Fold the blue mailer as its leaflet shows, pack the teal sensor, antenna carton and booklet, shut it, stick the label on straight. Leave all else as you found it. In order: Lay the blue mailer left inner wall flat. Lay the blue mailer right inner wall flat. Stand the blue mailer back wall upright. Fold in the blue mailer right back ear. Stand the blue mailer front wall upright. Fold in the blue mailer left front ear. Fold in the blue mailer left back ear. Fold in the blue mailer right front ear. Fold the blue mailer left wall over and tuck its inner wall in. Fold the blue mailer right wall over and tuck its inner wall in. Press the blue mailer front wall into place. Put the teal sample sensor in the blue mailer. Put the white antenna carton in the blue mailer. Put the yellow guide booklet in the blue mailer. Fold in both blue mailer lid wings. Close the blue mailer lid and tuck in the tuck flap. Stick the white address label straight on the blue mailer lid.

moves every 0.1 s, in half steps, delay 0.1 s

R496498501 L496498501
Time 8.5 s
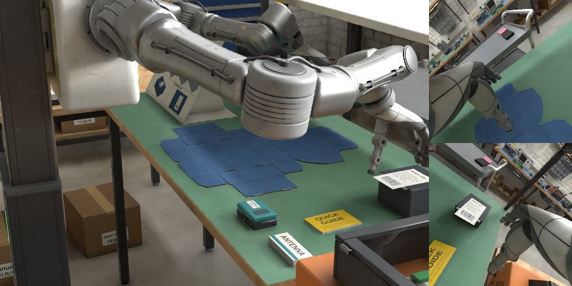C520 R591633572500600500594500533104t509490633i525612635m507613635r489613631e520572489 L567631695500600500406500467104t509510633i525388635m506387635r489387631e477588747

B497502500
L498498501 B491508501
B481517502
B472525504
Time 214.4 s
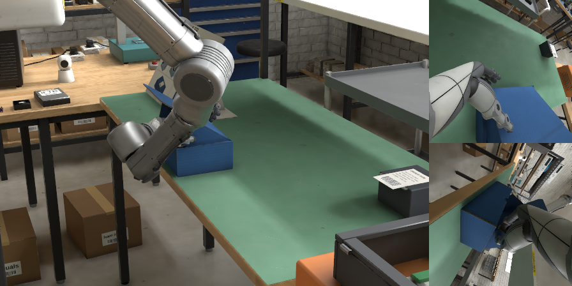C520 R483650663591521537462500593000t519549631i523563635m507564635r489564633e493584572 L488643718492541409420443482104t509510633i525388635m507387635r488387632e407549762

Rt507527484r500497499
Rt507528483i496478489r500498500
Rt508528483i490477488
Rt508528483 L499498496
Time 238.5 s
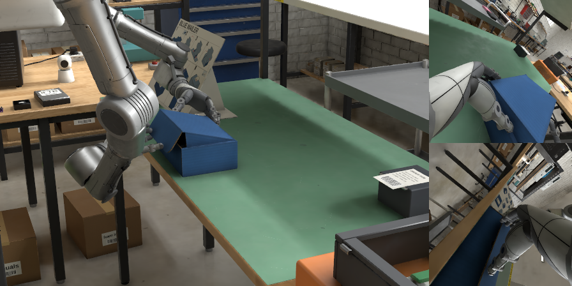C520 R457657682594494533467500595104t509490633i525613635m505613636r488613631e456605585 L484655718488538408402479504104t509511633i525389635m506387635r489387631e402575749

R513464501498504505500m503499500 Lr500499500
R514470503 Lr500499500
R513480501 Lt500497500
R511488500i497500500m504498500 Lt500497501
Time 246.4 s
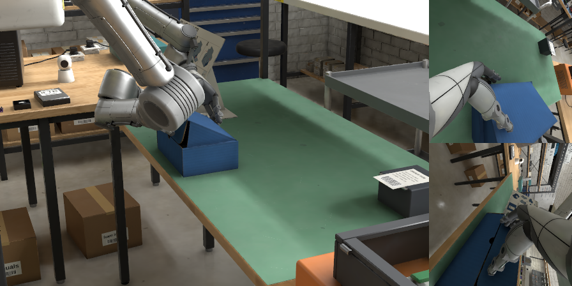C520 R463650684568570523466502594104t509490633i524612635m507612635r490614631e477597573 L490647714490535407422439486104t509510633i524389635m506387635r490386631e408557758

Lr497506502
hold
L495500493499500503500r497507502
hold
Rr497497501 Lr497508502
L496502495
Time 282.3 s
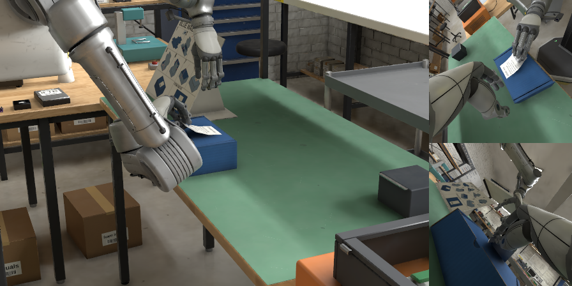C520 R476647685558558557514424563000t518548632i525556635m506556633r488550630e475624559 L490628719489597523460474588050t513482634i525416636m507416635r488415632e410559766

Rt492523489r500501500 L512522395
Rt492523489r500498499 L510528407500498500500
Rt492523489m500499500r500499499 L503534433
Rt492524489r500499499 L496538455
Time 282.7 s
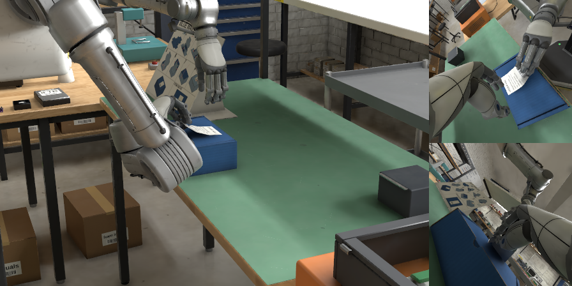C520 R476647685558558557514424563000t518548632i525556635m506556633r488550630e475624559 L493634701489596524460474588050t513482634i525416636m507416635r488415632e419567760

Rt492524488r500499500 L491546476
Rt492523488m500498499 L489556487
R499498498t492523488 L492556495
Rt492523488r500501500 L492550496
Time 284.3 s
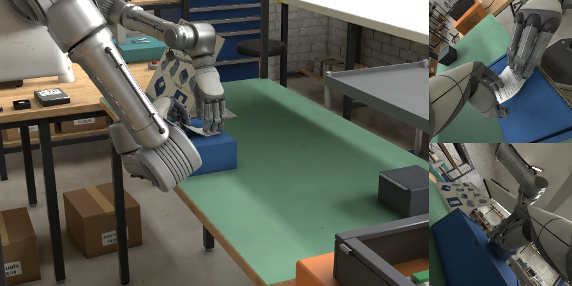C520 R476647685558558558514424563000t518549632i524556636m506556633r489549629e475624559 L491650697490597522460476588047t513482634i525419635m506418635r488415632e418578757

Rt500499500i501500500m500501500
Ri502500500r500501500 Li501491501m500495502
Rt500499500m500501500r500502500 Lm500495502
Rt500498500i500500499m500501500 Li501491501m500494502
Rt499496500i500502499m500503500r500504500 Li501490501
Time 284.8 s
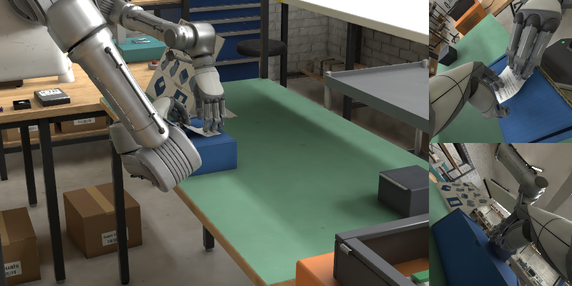C520 R476647685558558557514424563000t518548632i526558636m506558634r489550629e475624559 L491650697490597522460476588048t513482634i525419635m506418635r488415632e418578757

Rt498490501i500509499m500509501r500509501
Rt497482501i501515499m500512501r500517502 Li501489501m500494502
Rt496479502i499510500m500509501r500515502
Rt496479503i499504501m500504501r500510501 Lm500494502
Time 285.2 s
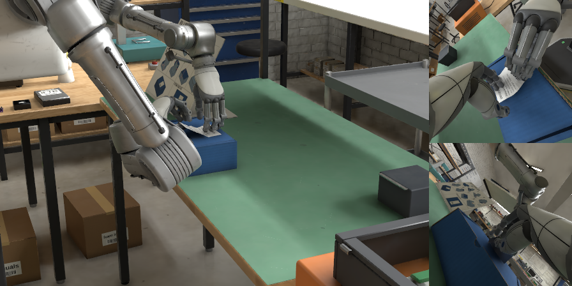C520 R476647685558558558514424563011t517541632i526569635m506567634r489563630e475624560 L491650697490597522460476588049t513482634i525417635m506417635r488415632e418578757

Rt497483503r500504501 Li500490501
R501498497i500499500m500501500r500503500 Lm500494502
R497492493m500501500e506496500
R491486488t499497500i500501500m500502500r500502500
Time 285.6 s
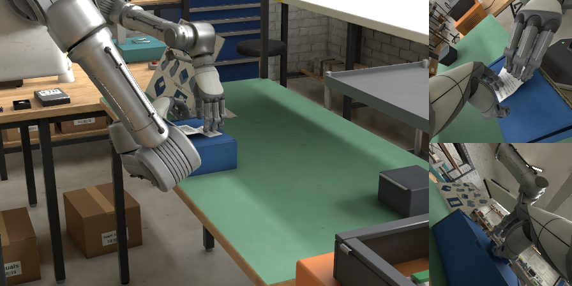C520 R475647685558558557514424563030t514524635i525570635m506570635r489571631e475624560 L491650697490597522460476588050t513482634i525415635m506416635r488415632e418578757

R483478483t500499500
R472470476i500502500m500502500r500502500 Li500492501
R454456468t500502499 Lm500494502
R447452462t501504499 Li499494501
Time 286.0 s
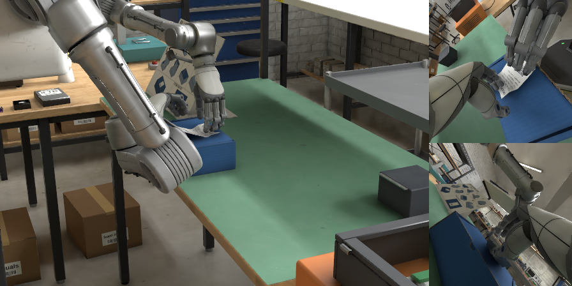C520 R472642681558558557513424563036t513519635i525572635m507572635r489573631e474624556 L491650696490597521460477589051t513482634i526414636m507415636r488415632e418578757

R455462470t501507499 Lm500496501
R477482485t501508499 Li499497500
Rt501506499 Lm500498501
R501500502t501505499 Li500499500m500499501
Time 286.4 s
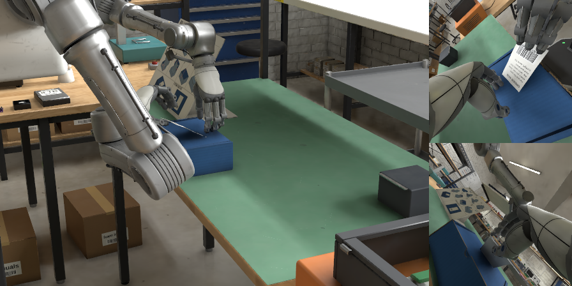C520 R466637677558558558513424563029t515527634i525572635m507572635r489573631e472625553 L491650696491597521459477588053t513482634i524412636m506413636r488415632e418578757

Li500500501m500499501
Lm500500501
Li500501500
Rt500500501
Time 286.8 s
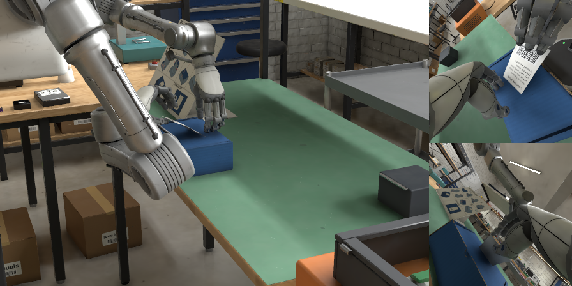C520 R466637677558558557514424563026t515530633i525572635m507572635r489573631e472625554 L491650696491597521460477589052t513482634i524413636m506414636r488415632e418578757

Li500502500m501500500
R499500503t500499501
Re507496506 Li500502500m500501500
Rt500499500 Li500503500
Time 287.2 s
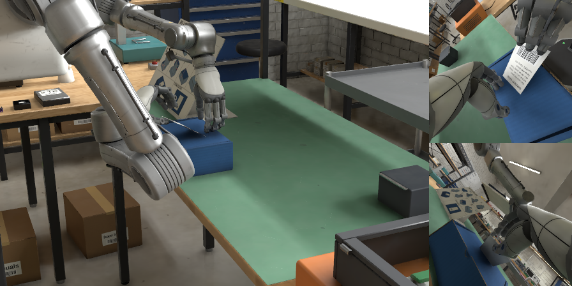C520 R466637677558558557514424563026t515530634i525572635m507572635r489573631e472625554 L492650696491597521460477588052t513482634i525414636m507415636r488415632e418578757

hold
R500500500t500499500 Li500504500
hold
R503500501503504501500 Li500505500m500501500
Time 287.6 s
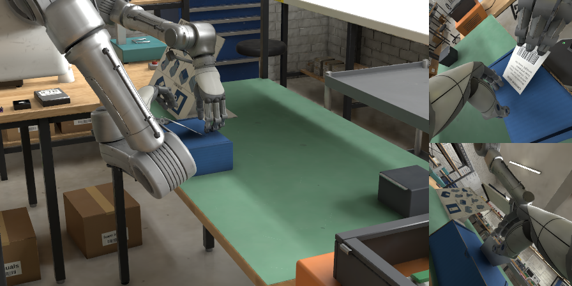C520 R466637677558558558514424563027t515529634i525572635m507572635r489573631e472625554 L492650696491597521459477588051t513482634i525414635m507416635r488415632e418578757

R506504504508508504500
R508506505513514506500
R510506503517518506500 Li500506500
R509504501521522509500t500499500
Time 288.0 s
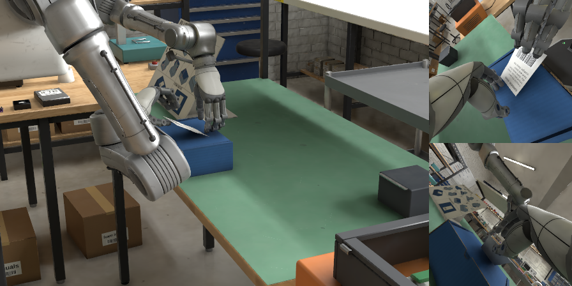C520 R468638678560556557520420557027t515529634i525572635m507572635r489573631e470626555 L492650696490597521459477588051t513482634i525414635m507416635r488415632e418578757

R510504498521524509500
R509502496521524509500 Li500506501m499500501
R508502493521524509500
R504500494518520508500
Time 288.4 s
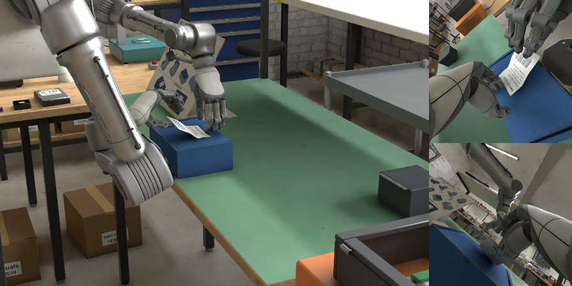C520 R470639677565552555534415540028t515528634i525572635m507572635r489573631e461631558 L492650696490597521459477588049t513482634i525418635m506417635r488415632e418578757

R503500497510512505500
R502500499505506502500 Li500503500
Rt500501500 Lm500499500
Li500502500
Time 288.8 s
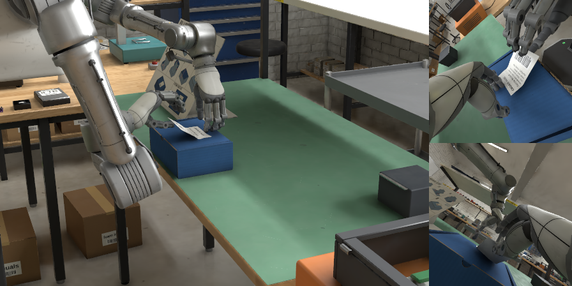C520 R471639676568551553540414531028t515528634i525572635m507572635r489573631e456633560 L492650696490597521459477588048t513482634i525418636m506417636r488415632e418578757

hold
hold
L495506508i500501500
L496498508
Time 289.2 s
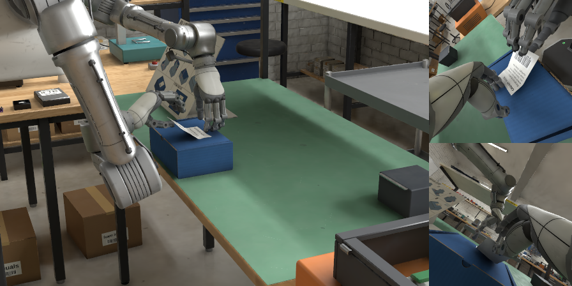C520 R471639676568551553540414531027t515529634i525572635m507572635r489573631e456633560 L492650696490597521459477588049t513482634i525417636m506417635r488415632e418578757

L503488507m501499501
L511472507
L524450508i500498500m501500500
L529434510m500501499
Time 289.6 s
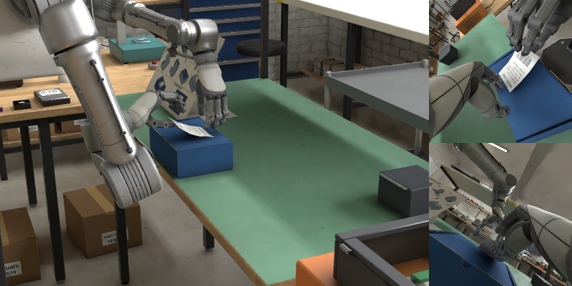C520 R471639677568551553540414531027t515529634i525572635m507572635r489573631e456633560 L493647699489597523460475588049t513482634i525418636m507415636r488415632e419576757

L520434514
L504444522e501458515
Rt500500499 L484456549
L470468573500502500500
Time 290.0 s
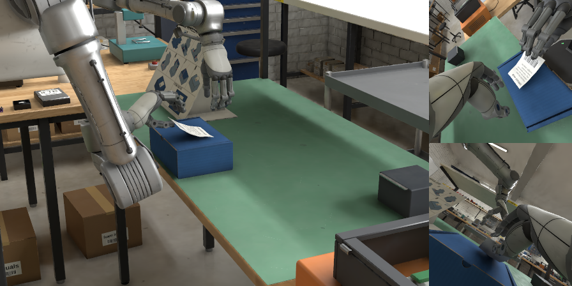C520 R471639677568551553540414531027t515529634i525572635m507572635r489573631e456633560 L496633705489597523460474588049t513482634i525417636m507417635r488415632e419566761

L462480582
Rt500499500 L465490571
L477496541
L492498514
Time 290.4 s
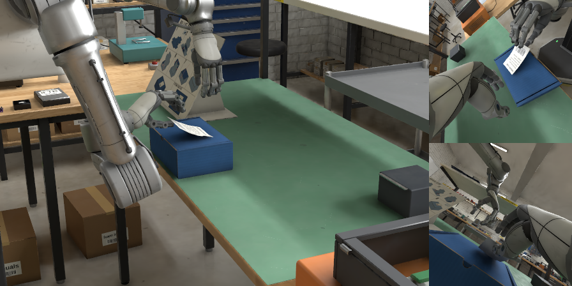C520 R471639677568551553540414531027t515529633i525572635m507572635r489573631e456633560 L489631719490597523460475588049t513482634i525417636m507417635r488415632e410561765

Rt500500501
hold
hold
hold
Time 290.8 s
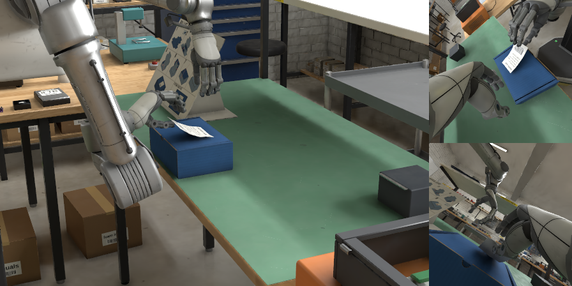C520 R471639677568551553540414531028t515528634i525572635m507572635r489573631e456633560 L489631719489597523460474588049t513482634i525417636m507417635r488415632e409560766

R500498511495504498500e500502522
R502496523490510497500e489504540
R503494531490514495500
R502496529490514495500
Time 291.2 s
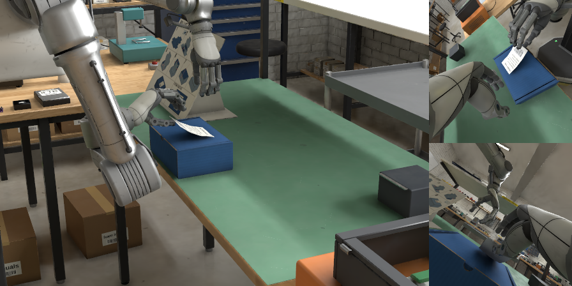C520 R472639681572552547540415533027t515529634i525572635m507572635r489573631e454634566 L489631719489597523460474588049t513482634i525417636m507417635r488415632e409560766

R500496523492512495500
R500494517494508496500
R501496508
L499498496
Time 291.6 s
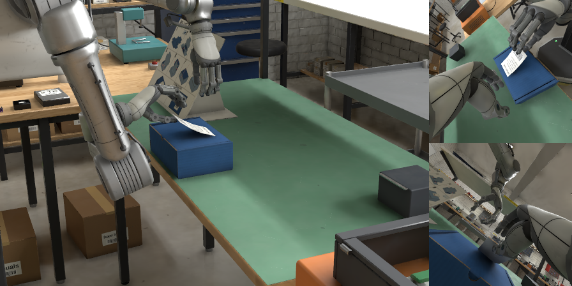C520 R472638685576552540540415534027t515529634i525572635m507572635r489573631e450634572 L489631719489597523460474588049t513482634i525417636m507417635r488415632e409560766

R499498498500500500500
hold
R499500496
R496508495
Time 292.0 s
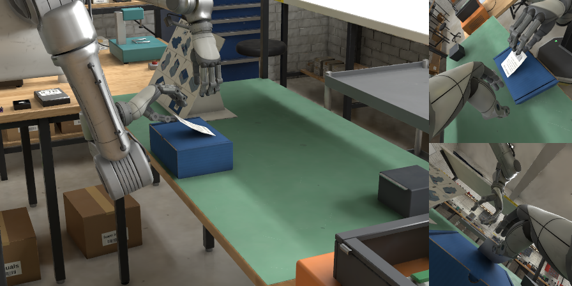C520 R472638685576552539540415534027t515529634i525572635m507572635r489573631e450634573 L489631719489597523460474588049t513482634i525417636m507417635r488415632e409560766

R495518493t500500499
R493522494
R493522494
R493520494
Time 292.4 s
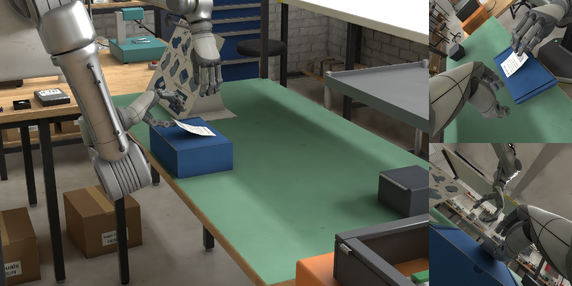C520 R471642684576551540540415534027t515529634i525572635m507572635r489573631e449635572 L489631719489597523460474588049t513482634i525417636m507417635r488415632e409560766

R496518495
hold
R499502496t500500501
hold
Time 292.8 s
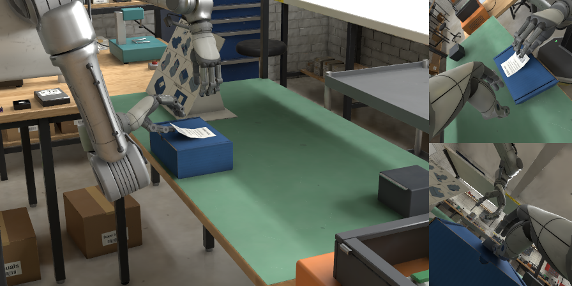C520 R471645684576552540540415534027t515529634i525572635m507572635r489573631e449635572 L489631719489597523460474588049t513482634i525417636m507417635r488415632e409560766

hold
hold
hold
R499498496
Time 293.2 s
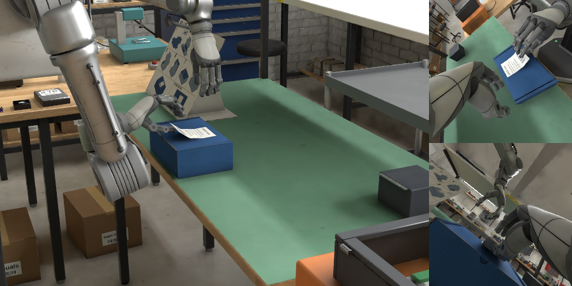C520 R471645683576552540540415534027t515529634i525572635m507572635r489573631e449635571 L489631719489597523460474588049t513482634i525417636m507417635r488415632e409560766

hold
hold
R499498496
hold
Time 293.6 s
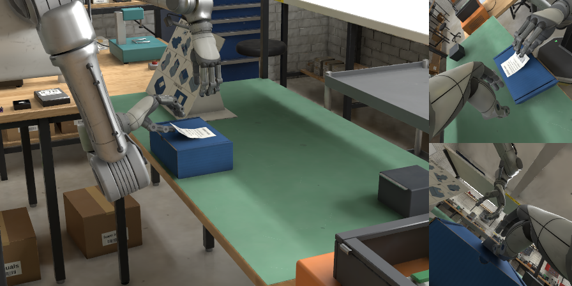C520 R471645683576552540540415534027t515529634i525572635m507572635r489573631e449635571 L489631719489597523460474588049t513482634i525417636m507417635r488415632e409560766

Rt500499500
hold
L500500472
L504504426
